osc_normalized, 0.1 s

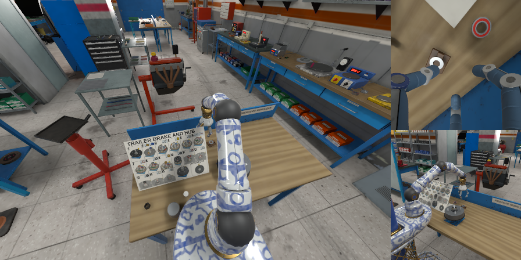R 625 -109 930, 0 -1 -100, 98 22 0, 60, tips 0 -38 146, 33 19 147, -33 19 147. Base. Head -15 46. Camera 18 130 1616, 67 -18 -72, -26 -97 0

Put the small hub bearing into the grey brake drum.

[-0.017, 0.127, -0.076, 0.005, 0.000, 0.016, 0.16, 0.000, 0.000, 0.000, 0.000, 0.000, 0.000, 0.000, 0.000, 0.000, 0.000, 0.000, 0.000, 0.000, 0.000]
